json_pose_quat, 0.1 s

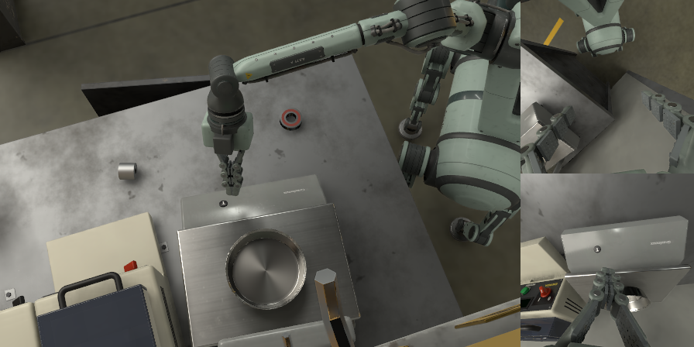R 574 -577 153, 45 17 -88, -18 98 10, 0. L 407 -29 301, 0 0 -100, 0 100 0, 116. Camera 872 -417 1169, -31 -11 -94, -31 95 -1
{"right": {"position": [0.574, -0.577, 0.153], "rotation": [0.237, -0.076, 0.966, 0.071], "gripper": 0.000}, "left": {"position": [0.407, -0.029, 0.301], "rotation": [0.000, 0.000, 1.000, -0.002], "gripper": 0.116}}

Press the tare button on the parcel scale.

{"right": {"position": [0.564, -0.602, 0.124], "rotation": [0.240, -0.082, 0.962, 0.100]}, "left": {"rotation": [0.000, 0.000, 1.000, -0.001]}}
